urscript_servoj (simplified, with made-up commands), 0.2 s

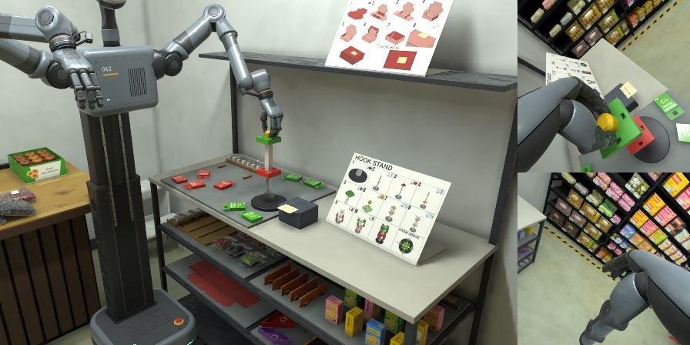R joints 1 122 16 124 100 -56 46, 525 -304 590, 0 0 -100, 100 0 0, 96, tips 17 -13 122, 29 106 123, 6 107 125, -18 107 121. L joints -4 130 -32 126 91 -13 29, 438 454 339, -14 0 -99, -99 7 14, 25, tips 16 -26 123, 25 -68 125, 6 -67 124, -13 -41 58. Torso joints 928. Base. Camera 1685 -734 806, -69 63 -35, 67 74 -1
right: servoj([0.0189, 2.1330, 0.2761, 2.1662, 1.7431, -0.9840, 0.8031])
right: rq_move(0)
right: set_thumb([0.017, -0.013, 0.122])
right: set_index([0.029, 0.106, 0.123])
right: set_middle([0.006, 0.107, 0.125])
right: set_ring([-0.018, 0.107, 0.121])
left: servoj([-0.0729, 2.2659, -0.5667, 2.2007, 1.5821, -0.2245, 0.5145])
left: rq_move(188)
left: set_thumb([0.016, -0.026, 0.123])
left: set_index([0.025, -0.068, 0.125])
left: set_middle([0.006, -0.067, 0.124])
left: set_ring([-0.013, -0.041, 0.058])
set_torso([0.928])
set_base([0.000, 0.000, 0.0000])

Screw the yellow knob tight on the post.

right: servoj([0.0208, 2.1337, 0.2769, 2.1694, 1.7427, -0.9855, 0.8068])
left: servoj([0.1320, 2.1648, -0.6705, 2.1563, 1.8897, -0.3530, 0.0064])
left: rq_move(227)
left: set_thumb([0.018, -0.048, 0.116])
left: set_index([0.024, -0.056, 0.122])
left: set_middle([0.006, -0.056, 0.120])
set_base([0.000, 0.000, 0.0002])
